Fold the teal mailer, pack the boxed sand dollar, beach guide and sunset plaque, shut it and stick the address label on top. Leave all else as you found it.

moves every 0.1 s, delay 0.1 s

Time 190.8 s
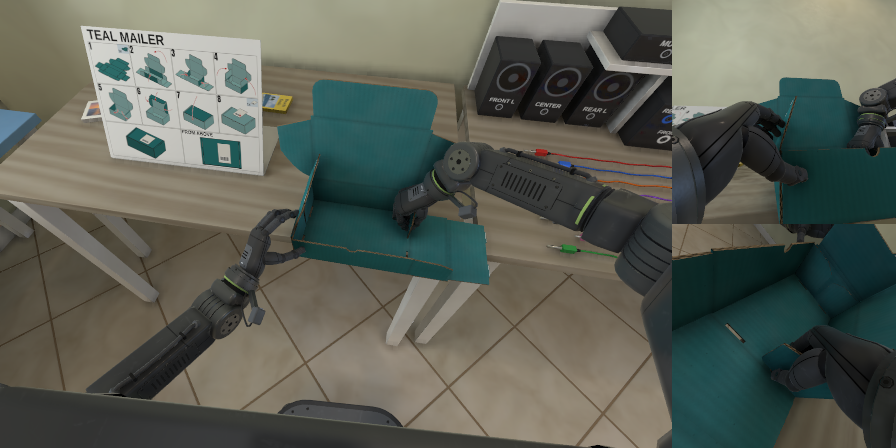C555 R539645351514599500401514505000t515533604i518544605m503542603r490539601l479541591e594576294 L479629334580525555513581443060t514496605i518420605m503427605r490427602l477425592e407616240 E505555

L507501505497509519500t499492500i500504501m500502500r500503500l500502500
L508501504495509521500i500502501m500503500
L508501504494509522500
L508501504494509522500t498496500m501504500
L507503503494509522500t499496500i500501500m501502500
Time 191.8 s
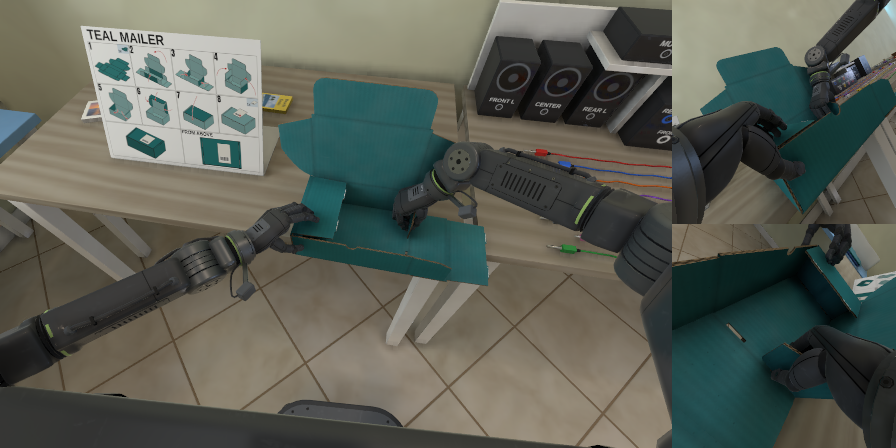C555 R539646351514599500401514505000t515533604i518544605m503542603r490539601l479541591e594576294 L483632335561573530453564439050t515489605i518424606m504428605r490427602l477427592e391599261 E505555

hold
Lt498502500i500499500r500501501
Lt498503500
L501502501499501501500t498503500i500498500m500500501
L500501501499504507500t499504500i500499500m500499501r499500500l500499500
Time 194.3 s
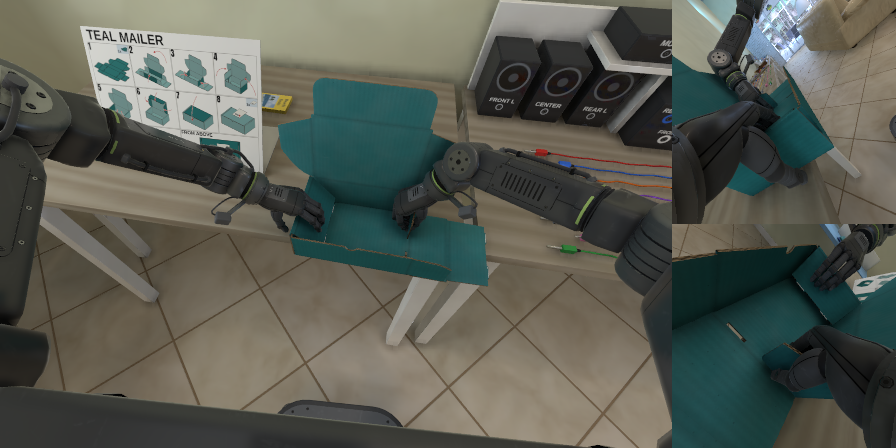C555 R539646350514599500401514505000t515533604i518544605m503542603r490539601l479541591e594576294 L480640344527596497404527510064t513499604i518422606m503422605r489421602l477424591e417549313 E505555

Lt500498500r500501500l500501500
L503502501500501502500t500493500m500501500r500507500l500505500
L506503503499503506500t500488500i500500501m500500499r500512500l500504500
L508504504498505509500t500493501i500507501m500502500r500501500l499497499
L509504504497505511500t501479498i500517500m500508500r500503500l499496499
L508504503497505511500t503465490i499526497m500514499r500505500l499497499
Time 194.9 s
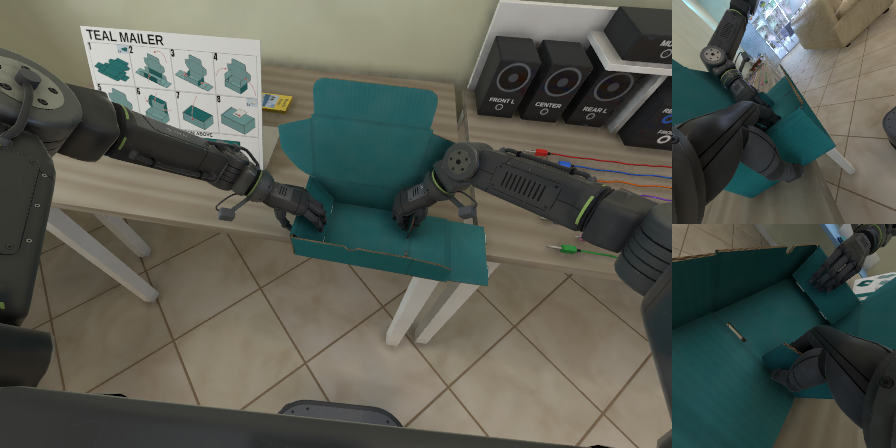C555 R539646350514599500401514505000t515533604i518544605m503542603r490539601l479541591e594576294 L481640345522598495403522513054t513490605i518423605m503423605r490427602l478430593e421548314 E505555

L507504502498504511500t502472492i499519498m500510499r500505500l499498500
L507503501500503511500i499516497m500511498r500504500
L508503501501502512500t499488497i500504499m500505500r500502500l499497499
L508503500502501512500t498496499i500498500m500501500
L508503500503501512500t497499500i501495501m500497501
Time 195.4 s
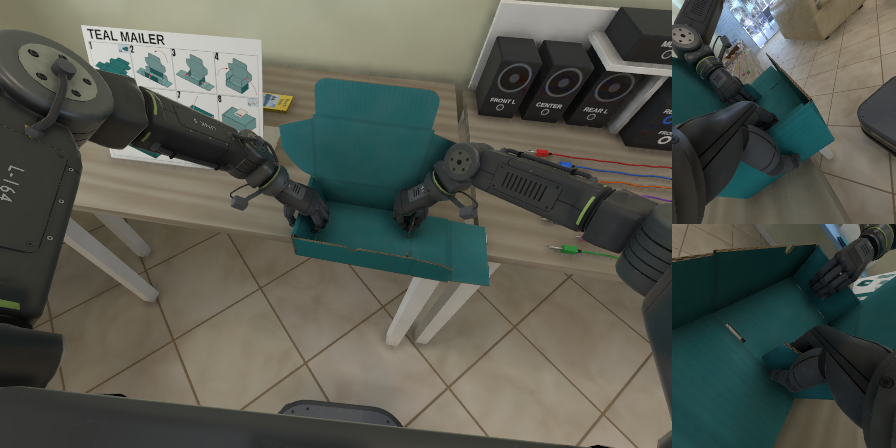C555 R539646350514599500401514505000t515533604i518544605m503542603r490539601l479541591e595576294 L483642346503600492402505518025t515478604i517444604m503439604r490432602l477426592e429546317 E505555

L506503500502500508500t496500500m500496501r500501500
L504503500501500504500t496499500i500498501
L503502500t497499499i500499500l500501500
Lt498499500i500499500m500499500
L502501500t498499500
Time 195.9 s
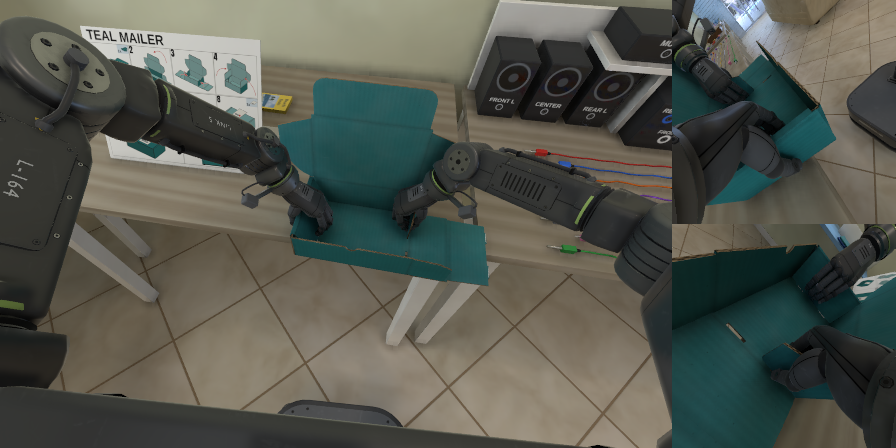C555 R539646350514599500401514505000t515533604i518544605m503542603r490539601l479541591e594576294 L483642346492600495402493519036t513485604i518437605m503435605r490433602l477425592e432544317 E505555

Lt499499500
Lt499497500
Lt500491499i500502500m500501500r500501500l500501500e497505500
L500501500
L499501500t500490499
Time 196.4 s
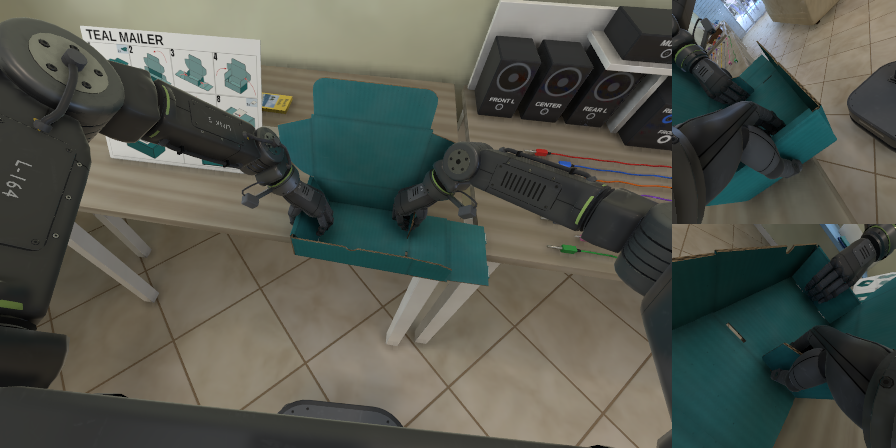C555 R539645350514599500401514505000t515533604i518544605m503542603r490539601l479541591e594576294 L483642346492600495402493519036t513485605i518437605m503435605r490434602l477427592e432544317 E505555

Lt500490498i500503500m500501500r500501500l500501500e496505500
L500501500t501488498i500505500m500503500
L499501500t501487497r500502500e494505499
L499501500t501486497i499506499m500504499l500501500e496506500
Lt501486496i499507498m500504499r500502500e495505499
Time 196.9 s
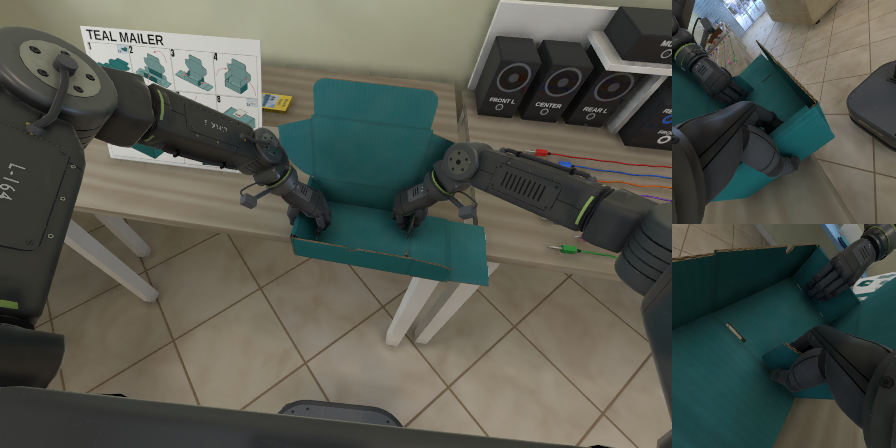C555 R539646350514599500401514505000t515533604i518544605m503542603r490539601l479541591e594576294 L483643346492600495402493518030t513480604i518438606m503437605r490435602l477428592e429546317 E505555

L500500500t501486497i500507499r500502500
L500500500t501485496i500507499r500502500l500501500e494506499
L500500500t501485496i500507499m500503500r500502500e496506500
L499501500t501484495i500509498m500504499r500503500l500501500e495505499
Lt502483495i500510498l500501500e495506499
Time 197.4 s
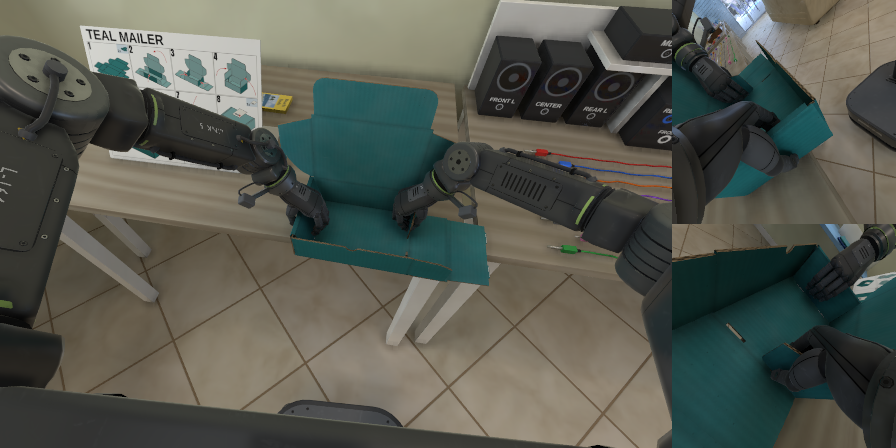C555 R539646350514599500401514505000t515533604i518544605m503542603r490539601l479541591e594576293 L482643346492600494402493519025t513477604i518440605m503439605r490438602l477430592e427547316 E505555

L499501500t502482495i499511498m500505499r500503499
L498501500t502481494l500501500
Lt502480493i499512497m500506499r500503499e496504499
L498501500t502479492i500514496m500507498r500502500l500501500
L498501501e494506499
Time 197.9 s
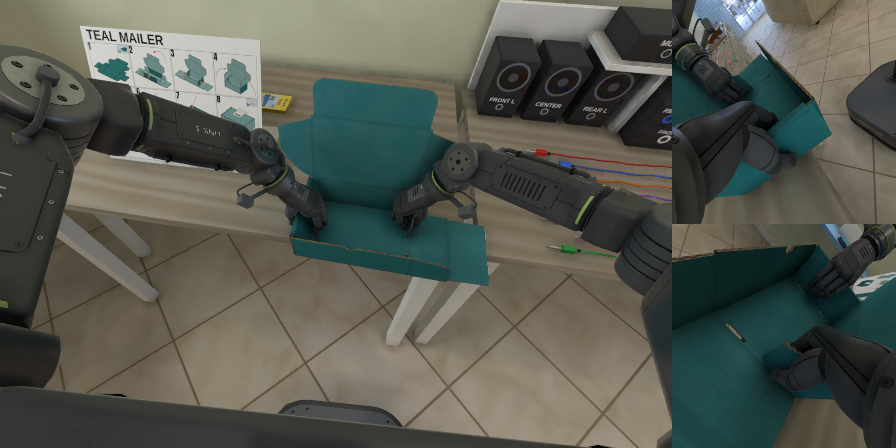C555 R539646350514599500401514505000t515533604i518544605m503542603r490539601l479541591e594576294 L481643346492600495402494519023t512475603i517440605m503440605r490440602l477431592e425549316 E505555

L498501501500500499500t503478492i500515496m500508498l500501500e494507498
L497500501499500498500t503477491i499516496r500503499l500502500e490510496
L497500501499500496500e489512496
L497500501499500495500t503475490i499518495m501509498r500504499e489513496
L497500501499499494500t504475489i500518494m501510497l500502500
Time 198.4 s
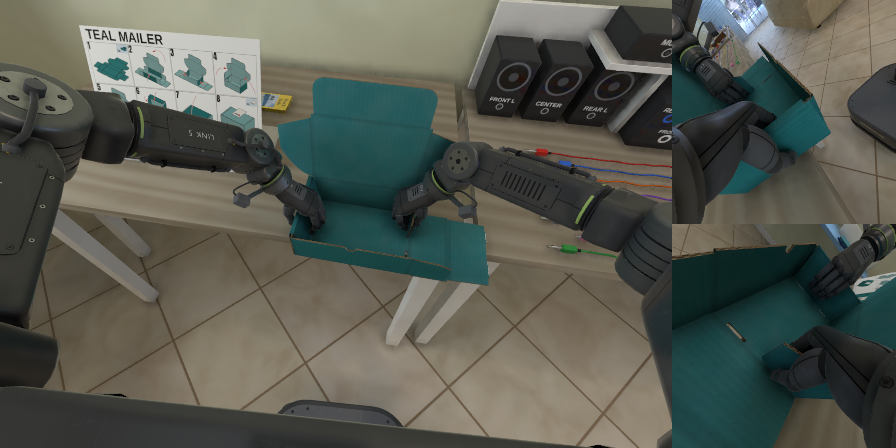C555 R539646350514599500401514504000t515533604i518544605m503542603r490539601l479541591e594576293 L480643346496600494402497519018t512472603i517442605m503441605r490441601l477433592e421552314 E505555

L498500500499499495500e489513495
L499499500499499495500t504476489i500518494m500509497r500503500
L499499500499500495500t503476488i499518494m500508497l500502500
L500499501499500494500t503477488i499517494m500508497r500502500
L500499501499500494500t503476488i499516494r500503500l500502500
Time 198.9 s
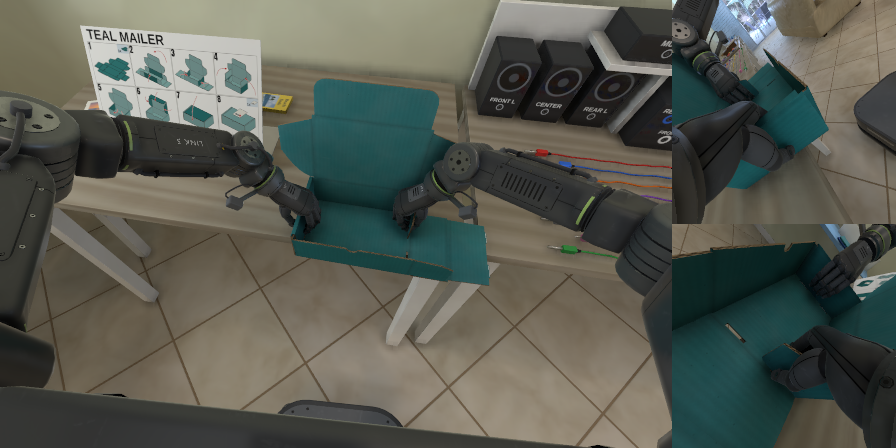C555 R539646350514599500401514505000t515533604i518544605m503542603r490539601l479541591e594576293 L479643346504600492402505518004t513466601i518449604m503448603r490445601l477436592e417557312 E505555

L500499501499499494500t503475487i499517493m500507498l500502500
L500499501499499495500t504474486i499518492m500508498r500503500l500502500
L500499501499500496500t504473485i499521491m501510497r500503499l500502500
L500499500t504472483r500504499l500502500
Lt504471482i496521490m501510495
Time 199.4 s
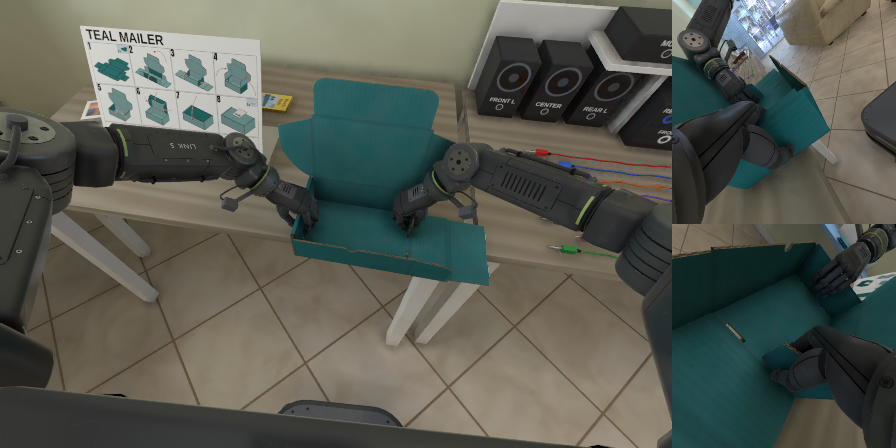C555 R539646350514599500401514505000t515533604i518544605m503542603r490539601l479541591e594576293 L479643347511599491402513518003t514465602i518450605m504449605r490448601l477438592e414561310 E505555

Lt505470481i500522489l500502500
hold
Lt505469480i499523489m500510495r501504499
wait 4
L500498499
hold
Lt504470481r500505498l501501500
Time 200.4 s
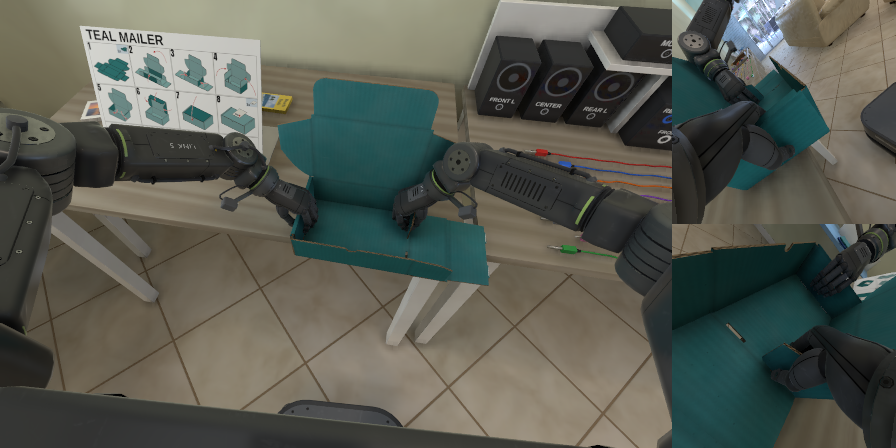C555 R539646350514599500401514504000t515533604i518544605m503542603r490539601l479541591e594576293 L479642346512599491403513518003t513465602i517450605m504449604r490449602l477440592e414561310 E505555

hold
hold
L501504500500499499500t504473484i499521489
L501509499500499498500t502479490i499517492m500507496r500503499
L501511499499499497500t501484493i499515494m499506497
L501512500499499497500t501487495i500512495m499504498r500502499l500499500
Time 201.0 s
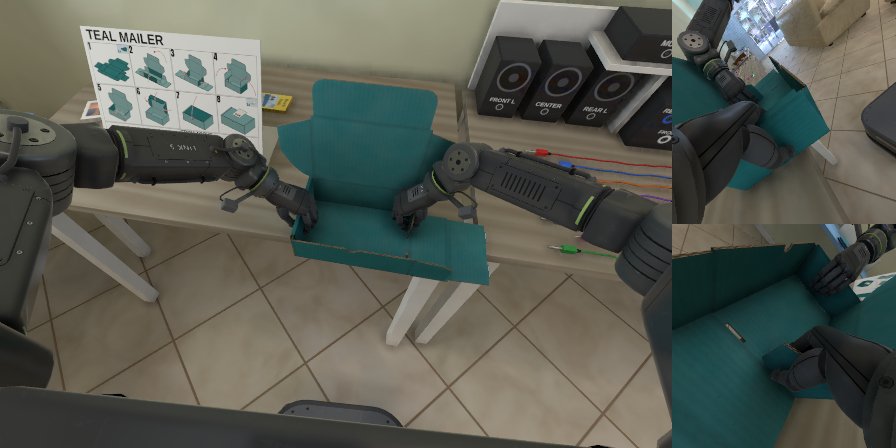C555 R539646350514599500401514504000t515533604i518544605m503542603r490539601l479541591e594576293 L479643346512599491403514518003t513466602i517450605m504450604r490449601l478440592e414562310 E505555

L501515500499499497500t501489496i502511496m500503499
L500518500499499497500t502486494i500510496r500501500l499500500
L500519500498499497500t501487495i499508497m500502500r500500501
L499521499498499497500t501487495m500501500
L499520499497499497500i500507498
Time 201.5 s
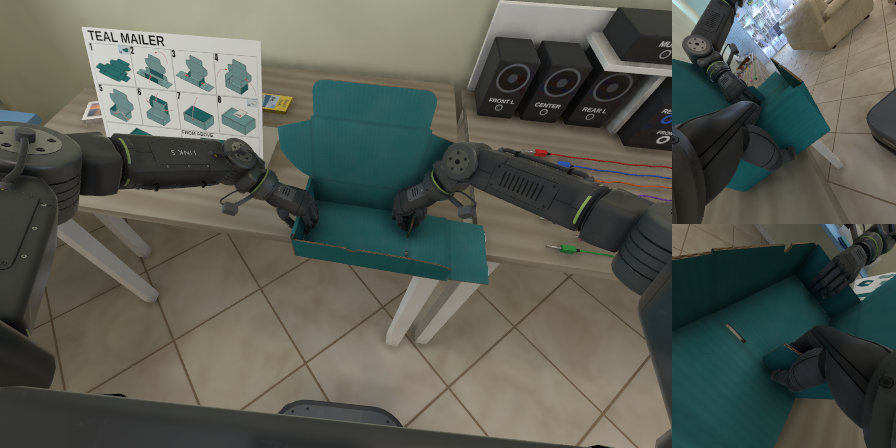C555 R539646351514599500401514505000t514533604i518544605m503542603r490539601l479542591e593576295 L480644348517598492403518518005t514468603i517452604m503451604r489450601l476439592e414565311 E505555

R500502502500500500500 L500501502499500500500t500487496i500506498r500501500l501501500
L500501502
R500502502
Lr500501500
hold
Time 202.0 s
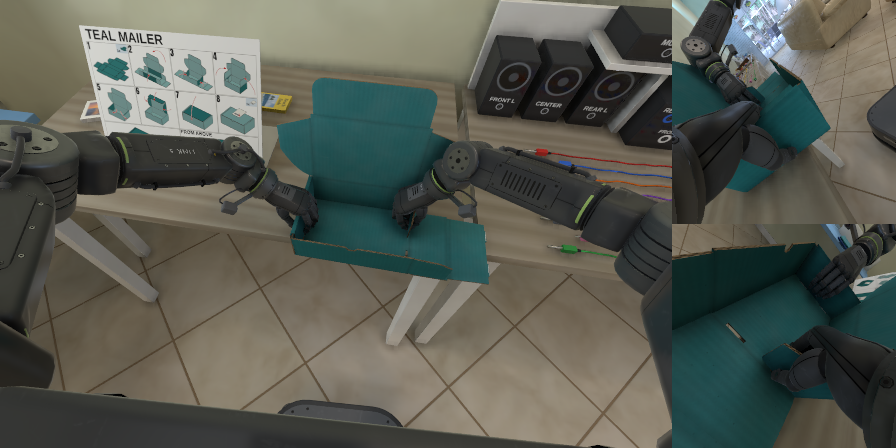C555 R539645351514599500401514504000t515533604i518544605m503542604r489540601l479541591e594576293 L480644347516598493403518519005t515469603i518451605m503450604r489450602l477440592e413564309 E505555

R500504498 L500503498498499500500t500491497i500505498
R500508497497500500500 L500503496497498502500t500497499i500501500m500501500
R500512495496500500500 L499504494496497503500t500501500i500499500m500499500r500499500l500499500
R501512495l497500500 L499504495497498503500i500499500m500498500r500498500l500498500
Rl498500500 L499504496t501502500i500498500m500497500r500497500l500497500
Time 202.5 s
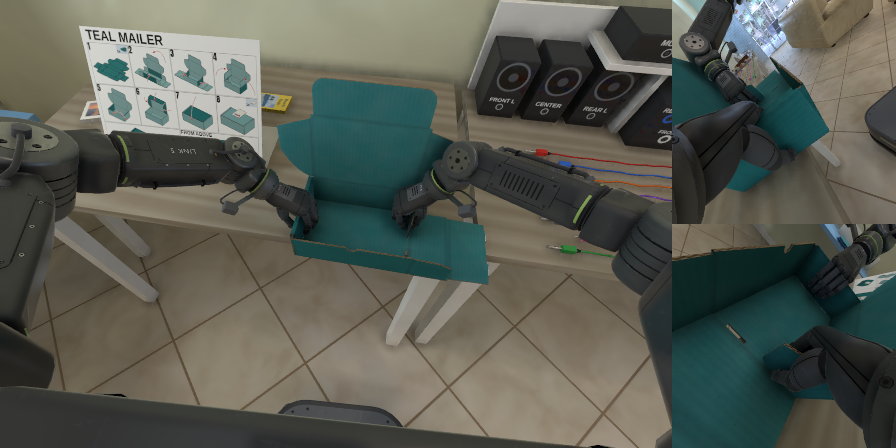C555 R539646350514599499401514504000t514533604i518544605m503542603r490539601l478541591e593576294 L479644346514599491403515517008t513470604i518450605m503450604r489450602l476440592e413563310 E505555

Lt501502500i500497500m500497500r500497500l500497500
Lt501507500i500493500m500494500r500492500l501495500
Lt500513501i500488500m500488501r500490500l499487500
L499503498t499518501i500483500m500483501r500486500l501485499
L499499498t499520501i500481501m500481501r500483500l501481494
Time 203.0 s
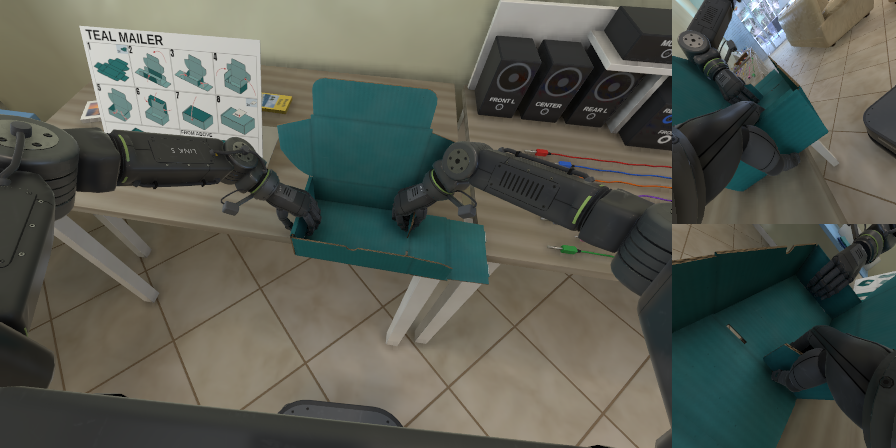C555 R539646350514599498401514504000t514533604i518543605m503542603r490539601l478541591e593576294 L479644346513599490402515516027t514480604i518440605m503440605r489440602l475428592e414563310 E505555

L499494498t499516500i500485500m500486500r500485500l503486493
L499490499r500490500l502489493
L500487499
L501486500l500502501
L501487500l499504503
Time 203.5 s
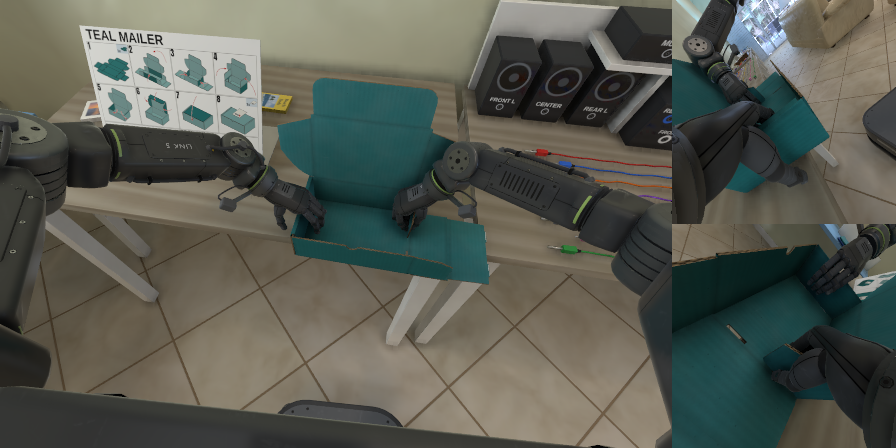C555 R539646350514599498401514504000t514533604i518543604m503542603r490539601l478541591e593576293 L479641346513599490402515516063t513498605i518423605m503423605r489423602l478412586e413560310 E505555

Ll499505503
Ll499505502
L500499500l500504502
hold
Ll500501501
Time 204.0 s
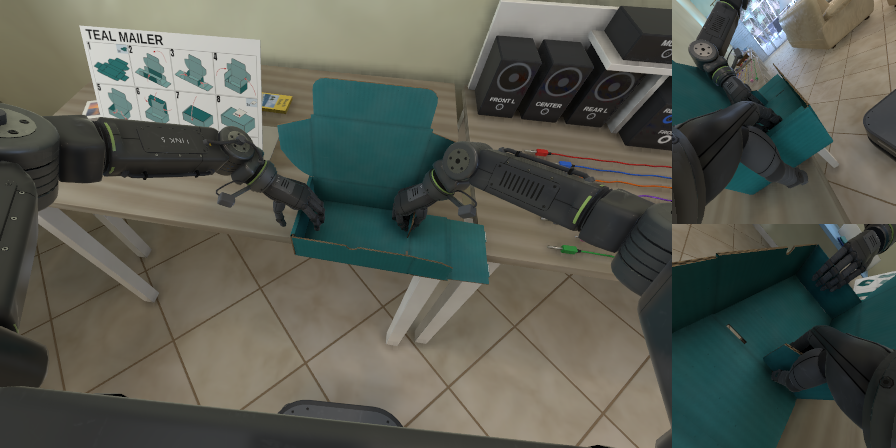C555 R539646350514599498401514504000t514533604i518543604m503542603r490539601l478541591e593576293 L479638346513599490402515516064t513499605i518422605m503423605r489422602l477420590e412558309 E505555

R501510496t501515494i499493497m500499499l499500500 L500497500t500503500i500497500m500497500r500496500l500498499
R501509496t500504499i500498500m500499500l499500500 L500483500500499500500t500507500i500494500m500493500r500493500l500495498
R501508496t500499500i500501500m500501500r500501500l500501500 L502468500t500506500
R502506497i501502500m500502500r500502500l500502500 L506456500500497501500
R502505497t500500499i501504500m500503500r500503500l500503500 L514454499501495503500
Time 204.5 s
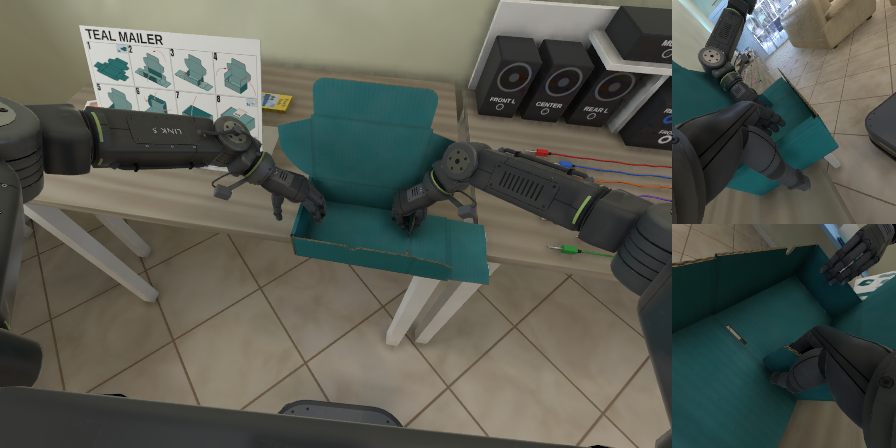C555 R539646350514599498401514504000t513529605i517542604m503542603r490539601l478542591e593576293 L480631345513599490402515515076t513505605i518417605m503416605r489416602l477416588e410555309 E505555

R502503497t500500499i501505501m500503500r500503500l500503500 L532467500503490506500
R502501497t500495500i500510502m500508501r500508500l501505500 L548483502505487509500
R502500498t500488500i500519502m500514502r500517501l498515501 L551494502505486509500
R502498498501502500500t499481500i500526502m500517502r500521501l499521501 L544500502505488508500
R500493498503508500500i500532500m500523502r500516501l497518500 L527512501503492505500
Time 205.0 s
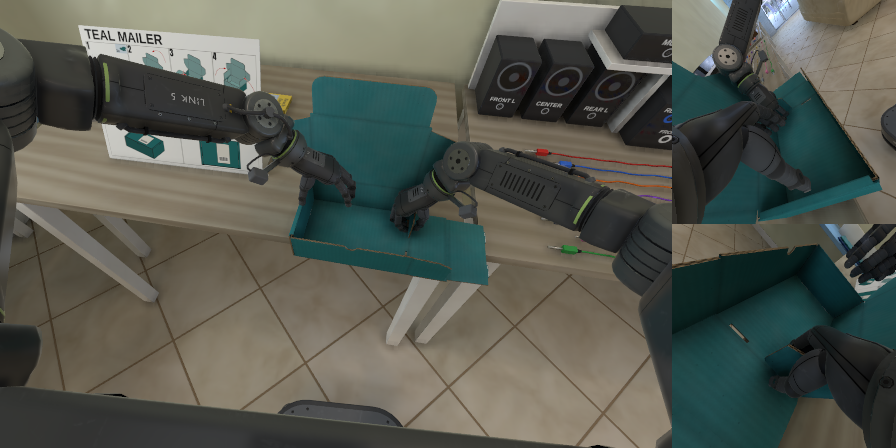C555 R539646349514599497401514504017t513522604i517550603m503552603r489553601l477553592e593576293 L495620347503600496400503499077t513506604i518416605m503416605r489416602l477416588e418539312 E505555

R498489497506514501500t500491500i500529499m501520501r500512501l500513500 L512526501502495502500
R498484497508518502500t500497500i500521497m500511500r500507500l500507499 L503538501501497500500
R499480496509518503500i500498501m500501500 L501543501501497499500
R501476493512514505500i500489502m500497500e525487482 L502541500500498500500
R504473491516510507500i500487502m500496500e528487477 L502535500500498500500
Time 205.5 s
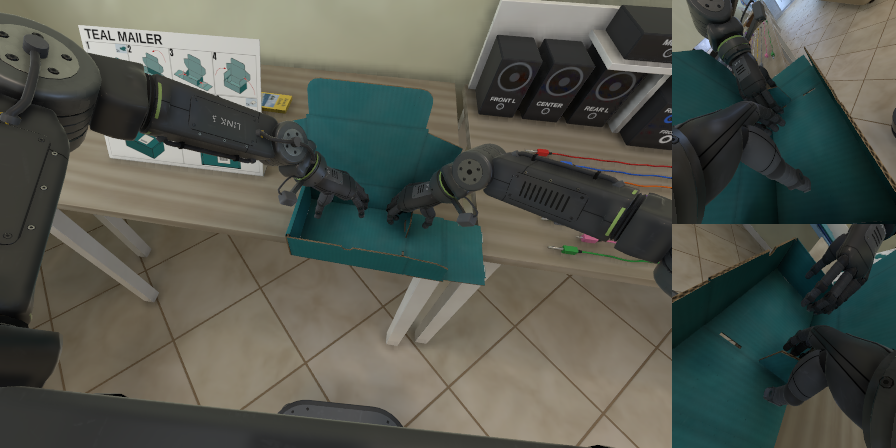C556 R539640348512599504404510527053t513509604i517579604m503572605r489569602l477570592e601573288 L501634348501600498400500492077t513506604i518416605m503416605r489416602l477416588e428543315 E505555

R506470490518508509500m500498500 L502529501
R507469488519507510500 L501524500501499500500
R507469486518506510500 L500520500501499500500
R507472483518506510500 L499516499
R507480480518508509500 L499513499
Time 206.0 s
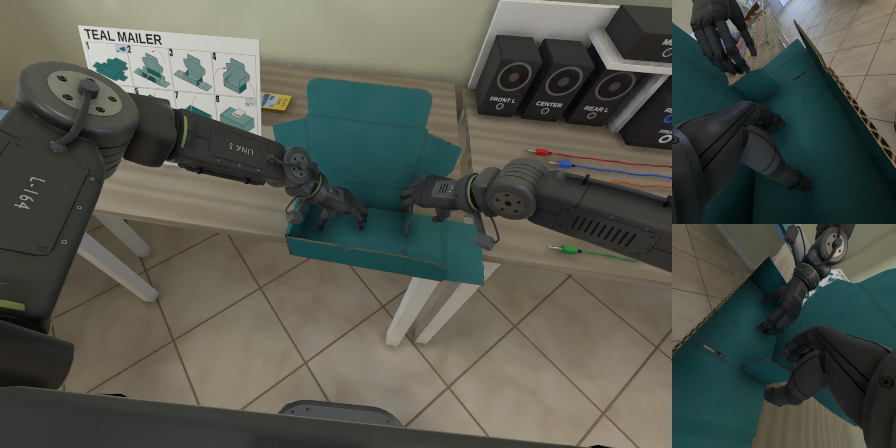C555 R541626345500595531409487539047t513509604i517569605m503569605r489569602l477571591e614568275 L501646348500600499401500490077t513506604i518416605m503416605r489416602l477416588e431553316 E505555

R506490477518510507500 L499512499
R506497476518511506500 L499513499
R506501475518512505500 L499514499m500499502
R506503475517513505500 L498514499i499499500
R506504474516514505500 Lt500497501m500498503
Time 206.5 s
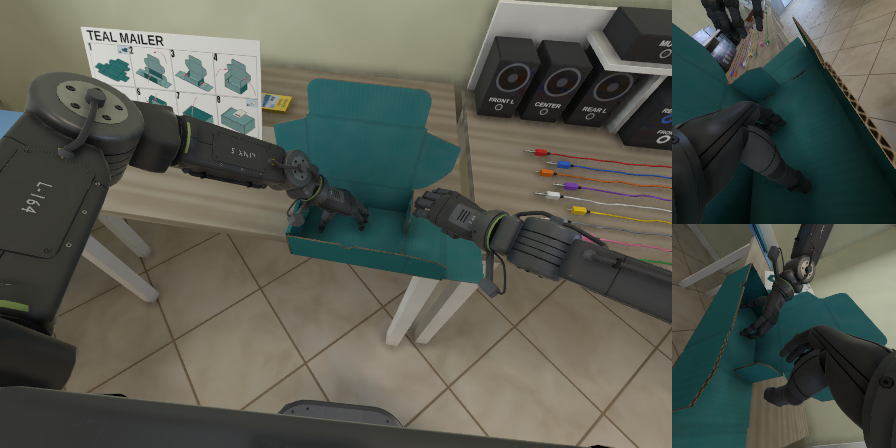C555 R544622336497583556418466546047t513509604i517569605m503569605r489569602l477571591e621576258 L502647350502600500401502490078t512508604i518417605m503417604r489416602l477416588e431556318 E505555

R507505472516515506500 Li499498500
R509505470515516506500 Lt500496501m500497503
R510506467513517508500
R510506465511517509500 Lt500496501m499496503
R511506464508517511500e488511448 Lt500495501
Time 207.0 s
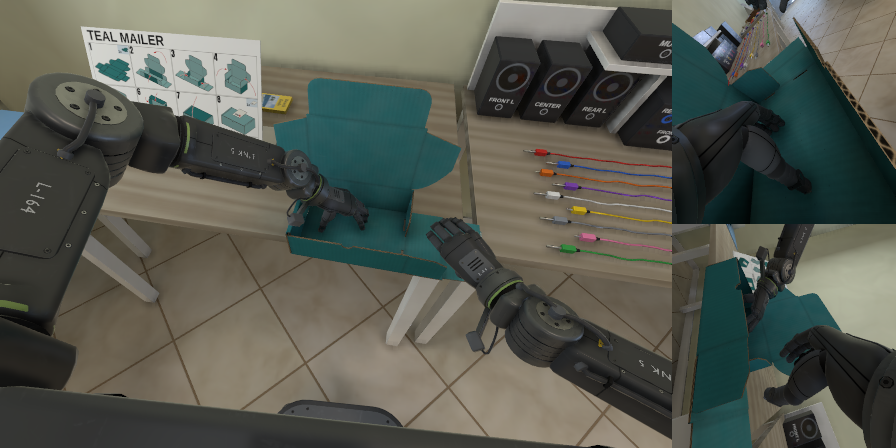C555 R548622322503568573434446553047t513509604i517569605m503569605r489569602l477571591e619588235 L502647350502600500401502489078t513507604i517415605m504417604r489416602l477416588e431556318 E505555

R511506465505515512500
R510509468502513514500 Lt500495501m499495503
R507516472500511516500 Lt500495501
R502530484497508516500 Lt500494501i500501500
R497541495494505515500 Lm499495503
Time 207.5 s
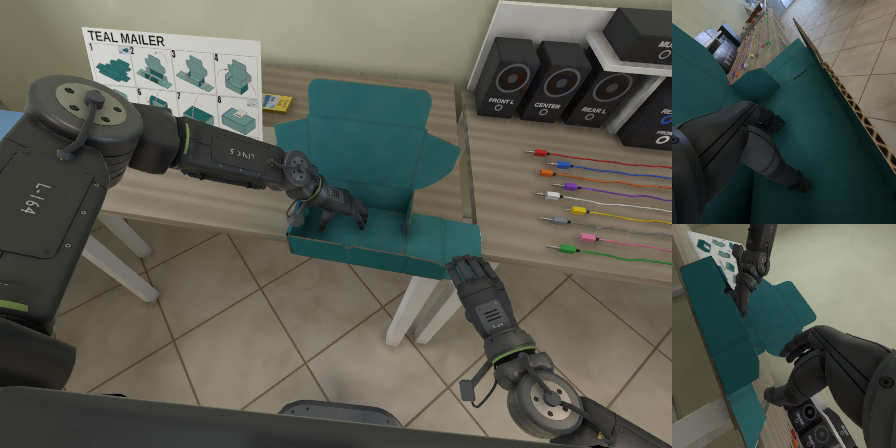C555 R551626307504565576459432560047t513509604i517569605m503569605r489569602l477571591e615591216 L502647350503600501401503490078t512507604i517415605m503417605r489416602l477416588e431557318 E505555

R494544504491500515500
R494538507489497514500 Lm499495502
R498523511486496512500 Lt501494501
R501509515483497509500
R502500517482498506500
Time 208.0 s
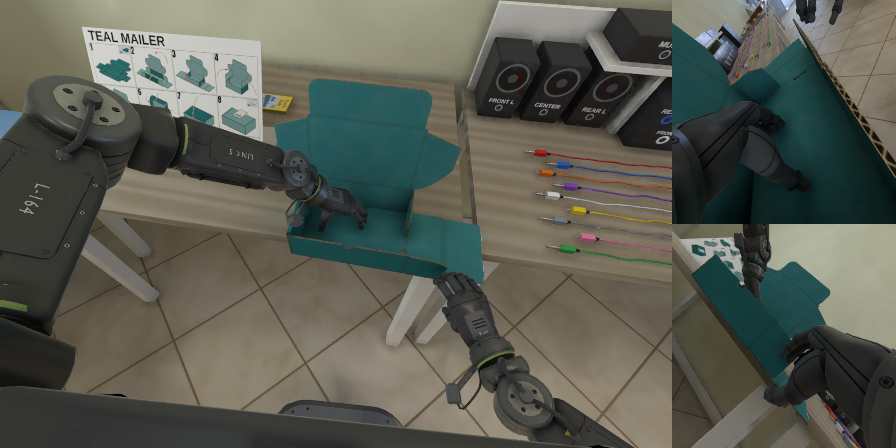C555 R549642308488575565473435571047t513509604i517569605m503569605r489569602l477571591e610598213 L502647350503600501401503489077t512506604i517416605m503416606r489416602l477416588e431557318 E505555

R501497518482500504500 Lm499495501
R501496520482503501500
R500495522482506498500 Lt501494502m499494501
R497494523481508496500
R492493524480509496500
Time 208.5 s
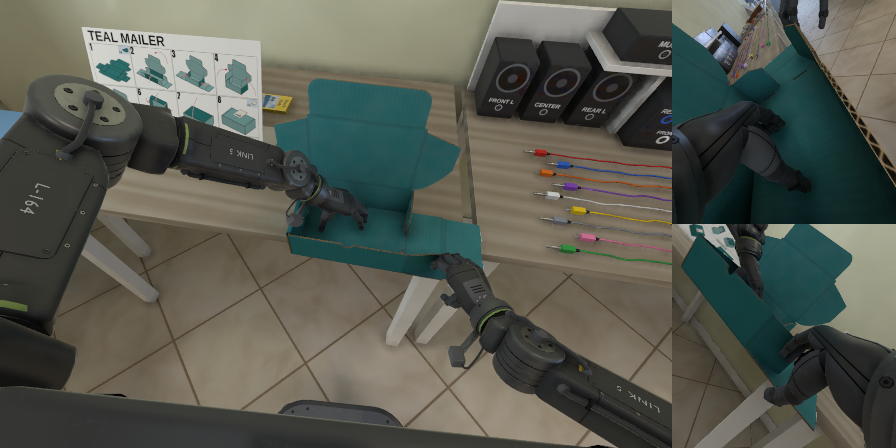C555 R549640316488590543478455587047t513509604i517569605m504568605r489569602l477571591e616594229 L502647350503600501401503490077t512506604i517416605m503416605r489416602l477416588e431557318 E505555

R485492524482510497500
R478491524485510498500 Lt501494501
R472492521489509498500e469528540
R469493518492506499500
R471495513496499499500 Lt501493501m499493501
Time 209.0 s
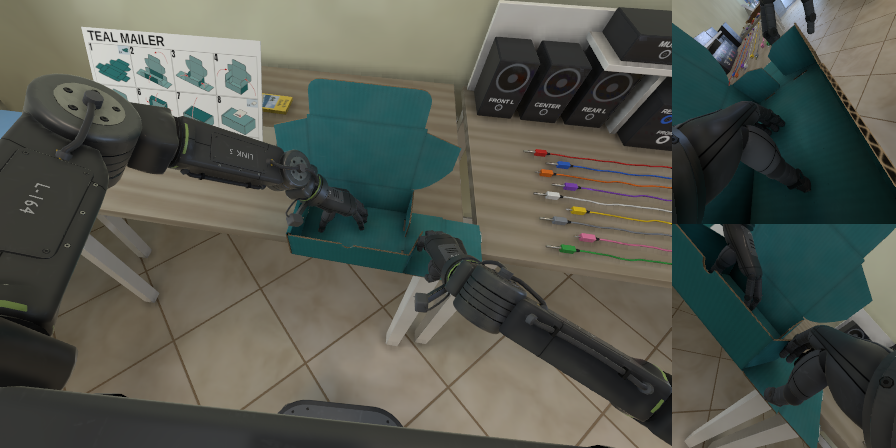C555 R541637325497598522490478597046t513509604i517567605m503569605r489569602l477571591e608602247 L502647350503600501401503490077t513506604i517416605m504416605r489416602l477416588e431557318 E505555

R475497509498491500500
R483499506498483500500i501502501
R489500504498479500500
R493500503498477500500
R494500502498477500500i501501500
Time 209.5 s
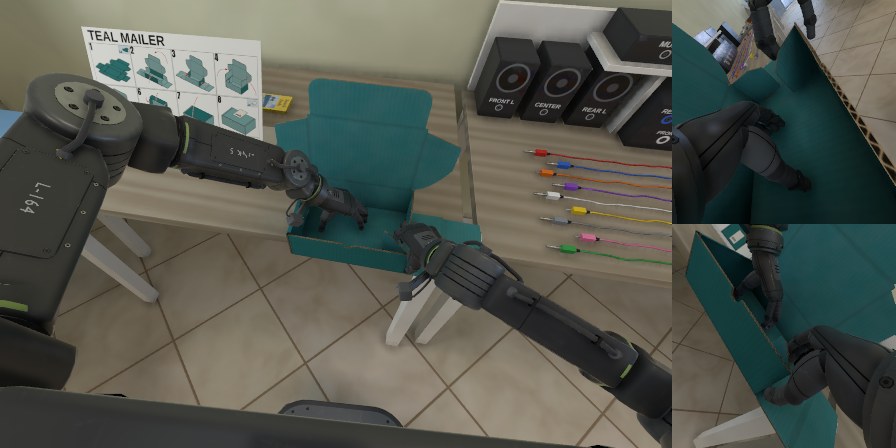C555 R532636327495598517471482594047t513509604i518569606m503569605r489569602l477571591e603604256 L502647350502600500401502490077t513506604i517416605m504416605r489416602l477416588e431556318 E505555

R495501501498477500500
R496501501498477500500
R496501500498477500500
R497501500498477499500i500500499 Lm498493502
R496501499498478499500i500499499 Lt500492502
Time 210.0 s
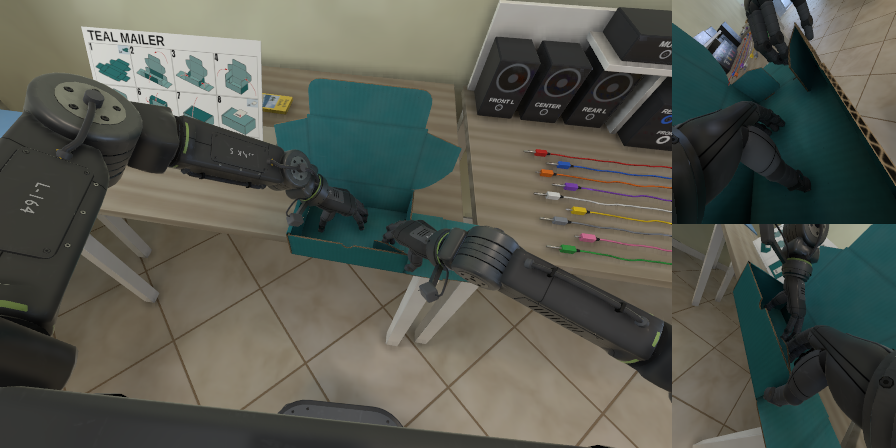C555 R529636326490599512439485578047t513509604i518570606m503569605r489569602l477571591e609596261 L502647350502600500401502490077t513506604i517416605m504416605r489416602l477416588e431556318 E505555

R497501500498480499500 Lm498493501
hold
R500501501499494500500
R500501501
Ri500500501
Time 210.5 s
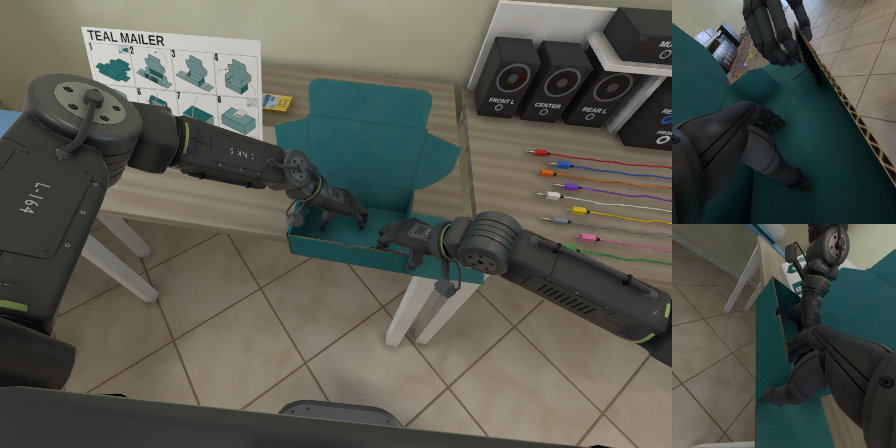C555 R528636326490599508424487563047t513509604i518569605m503569605r489569602l477571591e611591265 L502647350502600500401502490077t513506605i517416605m504416605r489416602l477416588e431556318 E505555

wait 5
R500502502 Lt501493501
hold
Ri499499499
hold
R501501502 Lm498492501
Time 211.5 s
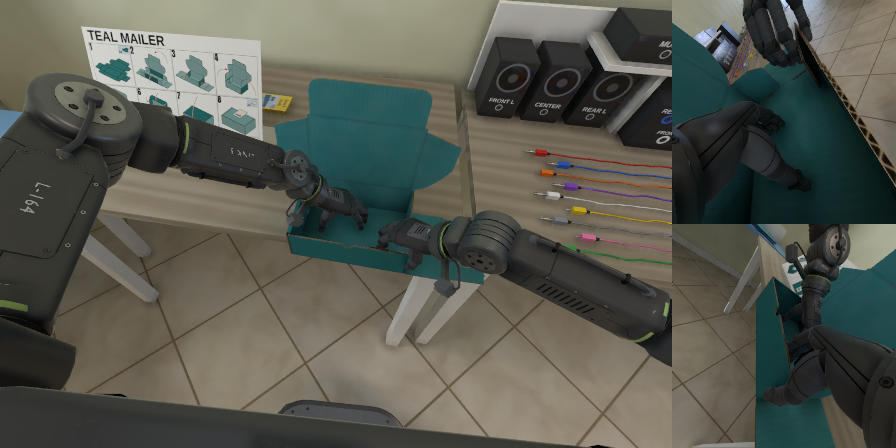C555 R528636326489599508424487563047t513509604i518569606m503569605r489569602l477571591e611591265 L502647350502600500401502490077t513506604i517416605m503416605r489416602l477416588e431556318 E505555

hold
Ri501500500
hold
Rt500499500i501504500m500501500
Rt500488500i500515498m500509499r500504500l500501500
Rt499474496i500526495m500521497r500515499l500509498 Lm497492502
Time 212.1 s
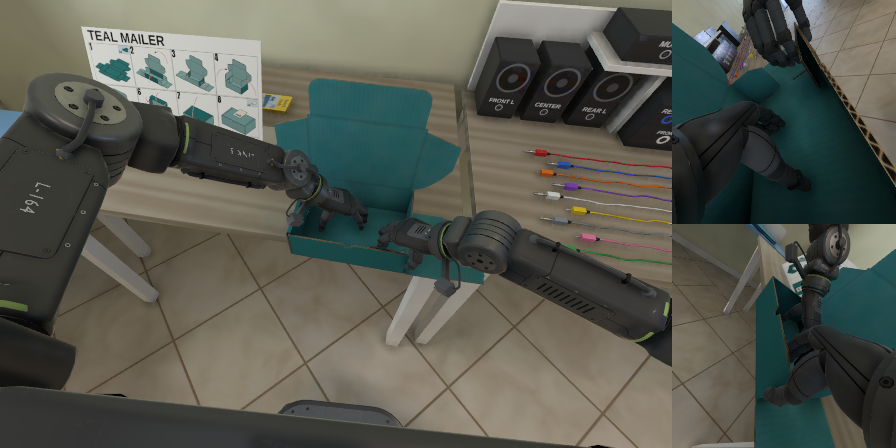C555 R528636326489599508424487563047t513509604i517569605m503569605r489569602l477571591e611591265 L502647350502600500401502490077t513506604i517416605m503416605r489416602l477416588e431556318 E505555

Rt500465488i500532489m500530492r500528494l499518493
Rt500471485i500527487m500532487r500535487l498527485
Rt498483488i501517489l499522485 Lt501492501
Rt500493493m500512492r500514492l500514488
Rm500504497r500506496l500506494 Lm498492501
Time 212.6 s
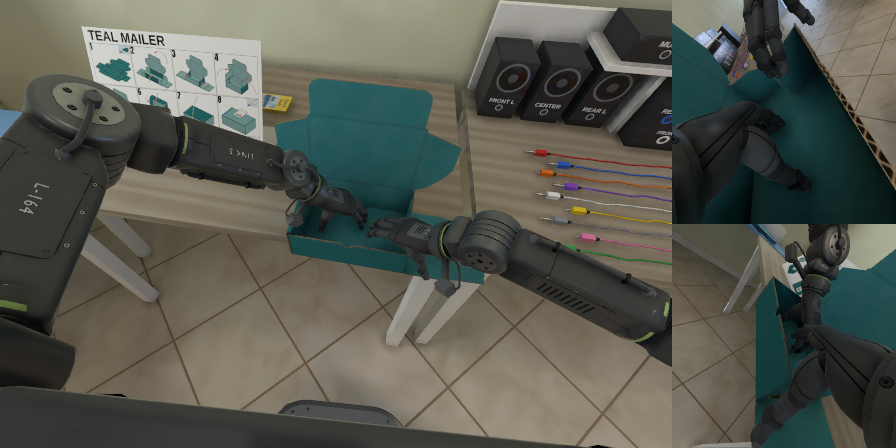C555 R528636326490599508424487563081t512471592i518607592m503607594r489605592l475597578e611591265 L502646350503600500401503490077t513505604i517416605m503416606r489416602l477416588e431557318 E505555

Rl499504495
Rr500501499l499504496 Lm498493500
Lt501493502
hold
hold
